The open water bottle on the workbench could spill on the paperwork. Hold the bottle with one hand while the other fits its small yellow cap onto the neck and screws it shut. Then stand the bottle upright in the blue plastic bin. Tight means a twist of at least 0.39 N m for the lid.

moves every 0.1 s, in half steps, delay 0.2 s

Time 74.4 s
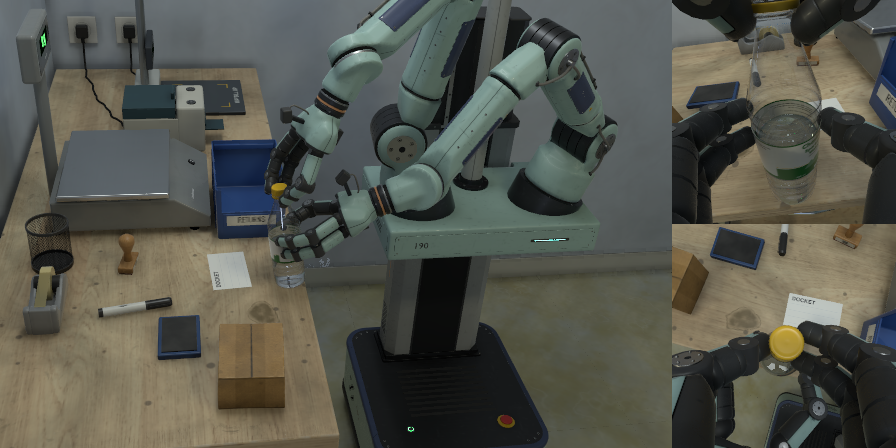C531 R485686585457589482462500592017t500479676i515521678m485517677e571597661 L491709585409539488488504599062t500545676i515461678m485460678e613623631

R487432527500502500500t500517493m500489496 L560474508t500510500i500489500m500489500e556470504
R483418535500504498500 L548480508t500509500i500491500m500489500
R478412545 L530486505t500509501i500491500m500490500
R474410555502504498500 L514494503t500505500
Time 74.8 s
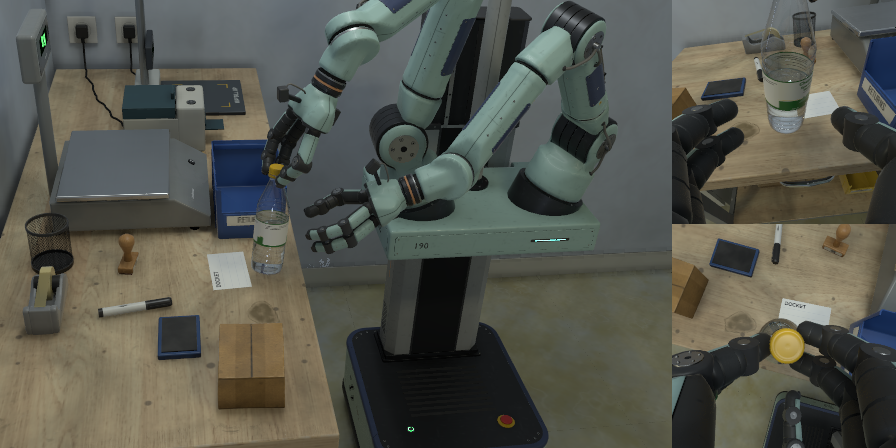C531 R482674590457589483463500593016t500479676i515521678m485515677e572597666 L504703587409539487488504599092t500559676i515445678m485445678e623616632

R469414569502506498500 Lt500501500m500497500
R465426581502508498500 Lt500499500
R462450593502508496500
R462474600502510496500
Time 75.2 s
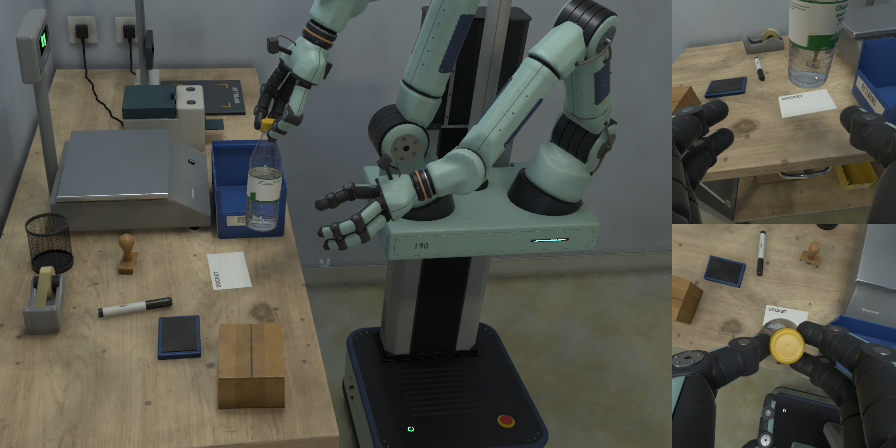C531 R476656603458589484466501594016t500479676i515521678m485516677e572597673 L507702587409539488488504599105t500565676i515437678m485437678e625616633

R464490607504510496500
R465498611504510496500 L500500500
R469500609502510496500
R474500603502510494500
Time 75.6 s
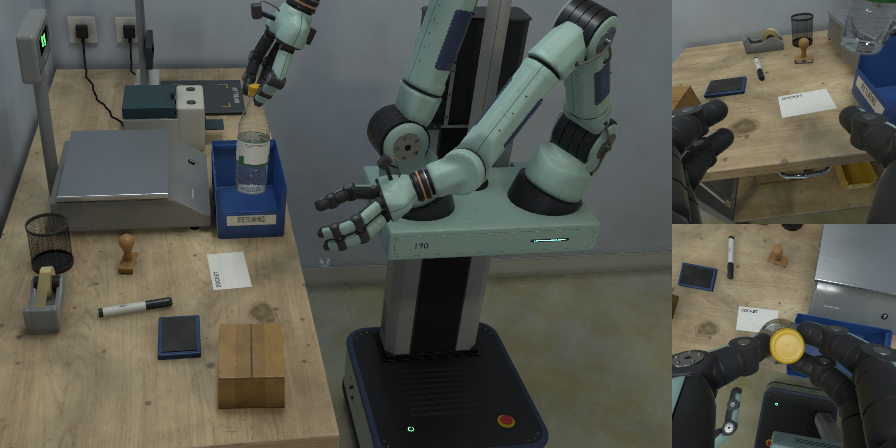C531 R469651624460591488472501596016t500479676i515521678m485516677e572598679 L507702587409539488488504599105t500565676i515437678m485437678e625616633

R480500589504510496500
R483500573504508498500
R488500558502506498500
R492500544502504498500i500484494m500490497
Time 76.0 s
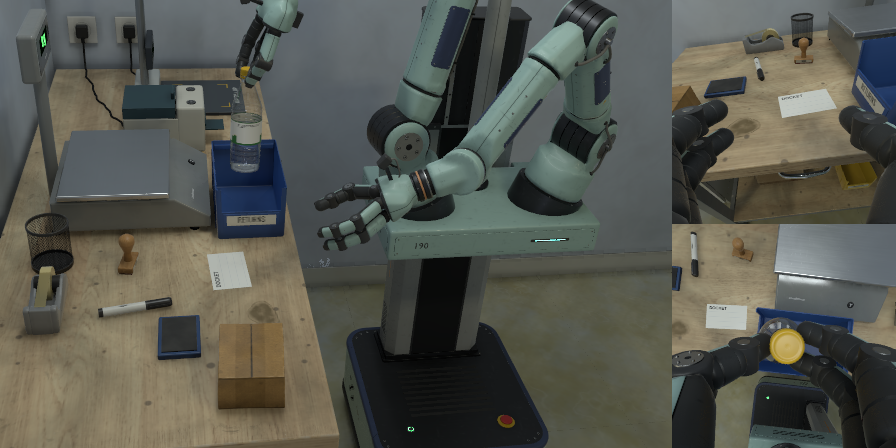C531 R463651644462592491479501598016t500479676i515521678m485516677e572598682 L507702587409539488489504599105t500565676i515437678m485437678e625616633

R495500526
hold
R500498502
R502498500500502500500
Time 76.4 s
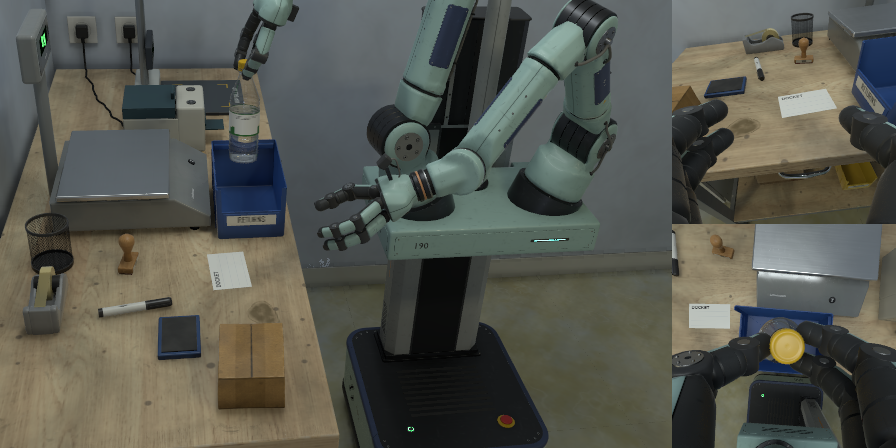C531 R462651652463593493481500598016t500479676i515521678m485515677e572598683 L507702587409539488488504599105t500565676i515437678m485437678e625616633

hold
hold
R500512500502500498500
R500530498506500498500
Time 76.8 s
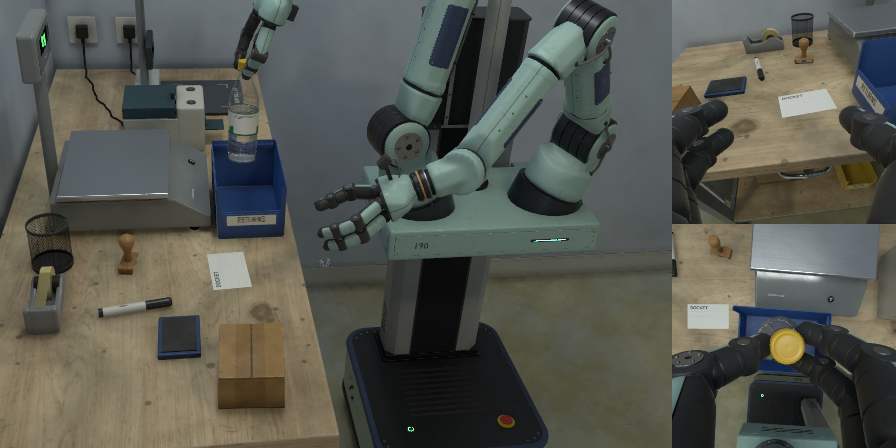C531 R462651652463593493482500598016t500479676i515521678m485515677e572598683 L507702587409539488488504599105t500565676i515437678m485437678e625616633

R502550496508500496500
R504564494510500496500
R502578496508500498500
R502586498506500498500
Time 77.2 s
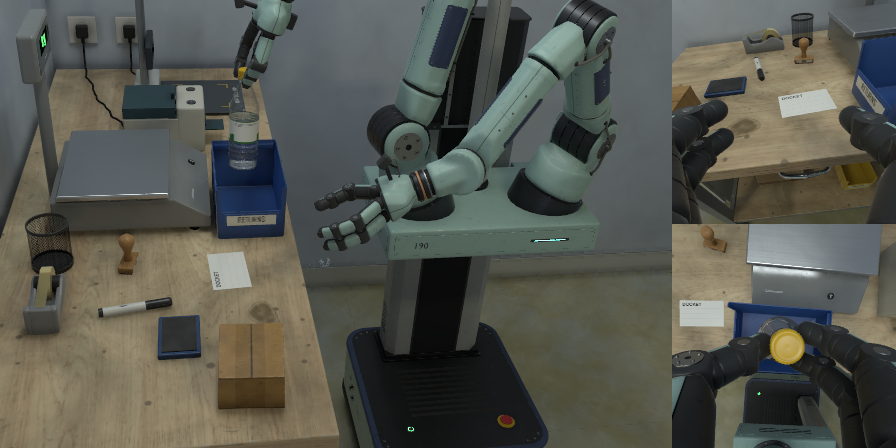C531 R462660652465594497482496598016t500479676i515521678m485515677e570597680 L507702587409539488488504599105t500565676i515437678m485437678e625616633

R502582500
R502572500
R502554500
R502538500
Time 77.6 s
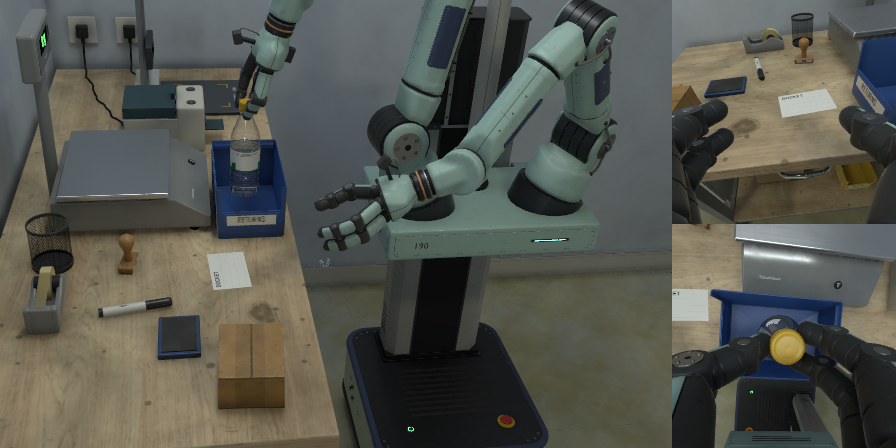C531 R462677651467594501481492598016t500479676i515521678m485515677e568596678 L507702587409539488488504599105t500565676i515437678m485437678e625616633

R500526500
R500520500
R502512500
hold
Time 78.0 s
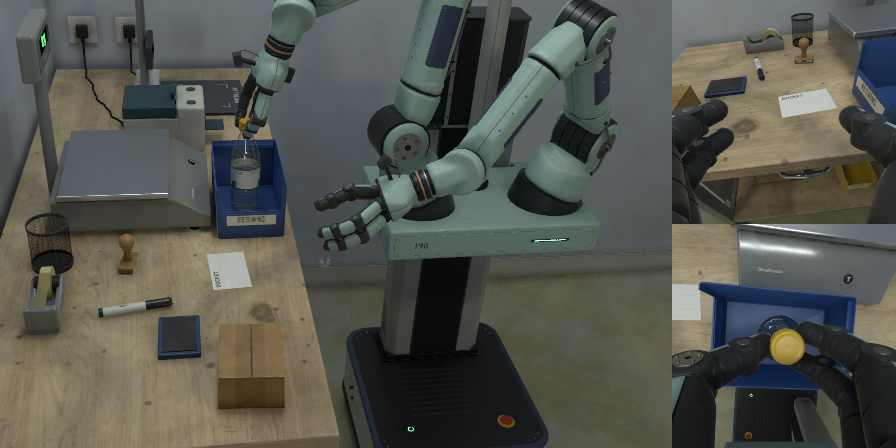C531 R462686651467594501481492598016t500479676i515521678m485515677e566596678 L507702587409539488488504599105t500565676i515437678m485437678e625616633

hold
hold
Rt500513495i500487495m500493497
Rt500504498i500496498m500498499
